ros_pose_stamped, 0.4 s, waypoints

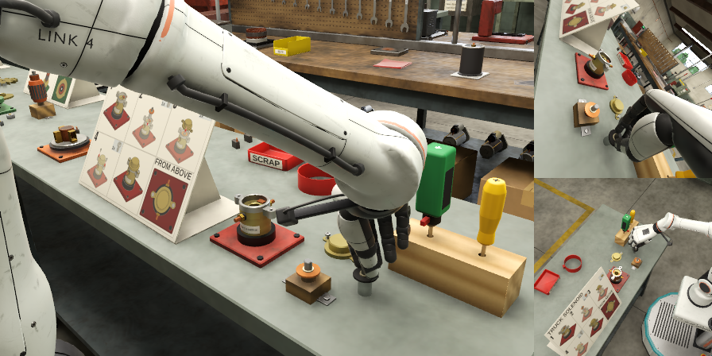R 540 -115 60, 21 -10 -97, 81 58 11, 3, tips 17 52 176, 29 82 180, 6 72 176, -18 71 173, -40 75 155. Base. Camera -64 -349 499, 75 51 -42, 55 -84 -4
pose: {position: {x: 0.5395, y: -0.1148, z: 0.0598}, orientation: {x: 0.459, y: 0.881, z: 0.003, w: 0.116}}
gripper: {position: 0.0034}
thumb: {thumb_x: 0.0173, thumb_y: 0.0520, thumb_z: 0.1763}
index: {index_x: 0.0293, index_y: 0.0815, index_z: 0.1796}
middle: {middle_x: 0.0055, middle_y: 0.0719, middle_z: 0.1765}
ring: {ring_x: -0.0177, ring_y: 0.0714, ring_z: 0.1730}
little: {little_x: -0.0395, little_y: 0.0746, little_z: 0.1551}
base: {forward: 0.0000, left: 0.0000, turn_left: 0.000}

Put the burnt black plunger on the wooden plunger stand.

pose: {position: {x: 0.5393, y: -0.1143, z: 0.0579}, orientation: {x: 0.459, y: 0.881, z: 0.003, w: 0.115}}
gripper: {position: 0.0264}
thumb: {thumb_x: 0.0218, thumb_y: 0.0398, thumb_z: 0.1762}
index: {index_x: 0.0292, index_y: 0.0888, index_z: 0.1786}
middle: {middle_x: 0.0055, middle_y: 0.0871, middle_z: 0.1775}
ring: {ring_x: -0.0178, ring_y: 0.0849, ring_z: 0.1730}
little: {little_x: -0.0395, little_y: 0.0861, little_z: 0.1551}
base: {forward: -0.0001, left: 0.0001, turn_left: 0.000}
